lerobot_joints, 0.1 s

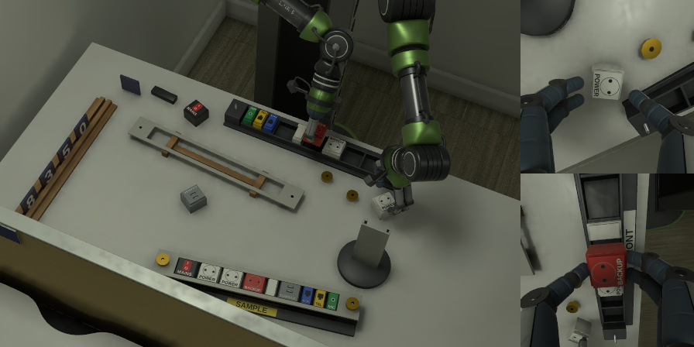R joints -76 1 71 -42 -71 -84, 240 121 79, 0 0 -100, -99 11 0, 40, tips 0 -28 145, 12 29 146, -12 28 147. L joints 25 2 68 12 -108 18, 357 323 66, 0 0 -100, -74 -68 0, 53, tips 0 35 145, 12 -36 146, -12 -35 146. Torso joints 825. Base. Camera 1329 262 1543, -53 -13 -84, -30 95 4
{"right_j1.pos": -75.6, "right_j2.pos": 1.2, "right_j3.pos": 71.0, "right_j4.pos": -42.1, "right_j5.pos": -71.4, "right_j6.pos": -84.2, "right_grip.pos": 31, "right_thumb_x.pos": 0.0, "right_thumb_y.pos": -28.3, "right_thumb_z.pos": 145.0, "right_index_x.pos": 11.5, "right_index_y.pos": 28.6, "right_index_z.pos": 146.5, "right_middle_x.pos": -11.5, "right_middle_y.pos": 28.2, "right_middle_z.pos": 146.8, "left_j1.pos": 24.5, "left_j2.pos": 2.2, "left_j3.pos": 67.7, "left_j4.pos": 12.1, "left_j5.pos": -107.7, "left_j6.pos": 17.8, "left_grip.pos": 42, "left_thumb_x.pos": 0.0, "left_thumb_y.pos": 35.0, "left_thumb_z.pos": 145.3, "left_index_x.pos": 11.5, "left_index_y.pos": -35.6, "left_index_z.pos": 146.4, "left_middle_x.pos": -11.5, "left_middle_y.pos": -35.4, "left_middle_z.pos": 146.2, "t1.pos": 824.7, "forward.pos": 0.0, "left.pos": 0.0, "turn_left.pos": 0.0}

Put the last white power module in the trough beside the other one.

{"right_j1.pos": -75.4, "right_j2.pos": 2.4, "right_j3.pos": 66.3, "right_j4.pos": -43.0, "right_j5.pos": -68.3, "right_j6.pos": -81.5, "right_grip.pos": 20, "right_thumb_x.pos": 0.0, "right_thumb_y.pos": -14.1, "right_thumb_z.pos": 141.5, "right_index_x.pos": 11.5, "right_index_y.pos": 15.8, "right_index_z.pos": 143.5, "right_middle_x.pos": -11.5, "right_middle_y.pos": 14.5, "right_middle_z.pos": 143.8, "left_j1.pos": 24.5, "left_j2.pos": 4.9, "left_j3.pos": 58.9, "left_j4.pos": 11.8, "left_j5.pos": -101.7, "left_j6.pos": 16.6, "left_grip.pos": 35, "left_thumb_x.pos": 0.0, "left_thumb_y.pos": 32.5, "left_thumb_z.pos": 144.6, "left_index_x.pos": 11.5, "left_index_y.pos": -32.8, "left_index_z.pos": 146.2, "left_middle_x.pos": -11.5, "left_middle_y.pos": -32.6, "left_middle_z.pos": 146.0, "t1.pos": 824.8, "forward.pos": 0.1, "left.pos": 0.0, "turn_left.pos": 0.0}
